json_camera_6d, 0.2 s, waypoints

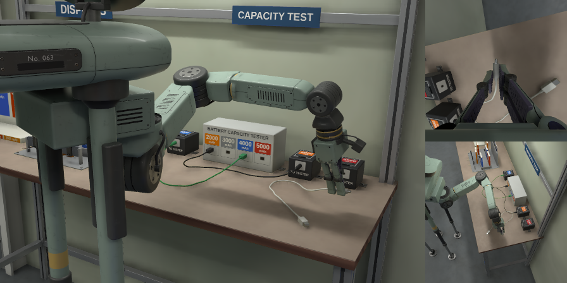R 323 115 1233, 24 88 40, -60 46 -66, 11. Base. Camera 1375, 2 -96 -28
{"arm": {"position": [0.323, 0.115, 1.233], "rotation": [0.768, 0.083, -0.636, -0.595, 0.459, -0.659], "gripper": 0.011}, "base": [0.000, 0.000, 0.000]}

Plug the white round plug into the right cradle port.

{"arm": {"position": [0.325, 0.111, 1.245], "rotation": [0.841, -0.022, -0.540, -0.452, 0.521, -0.724], "gripper": 0.000}, "base": [0.000, 0.000, 0.000]}
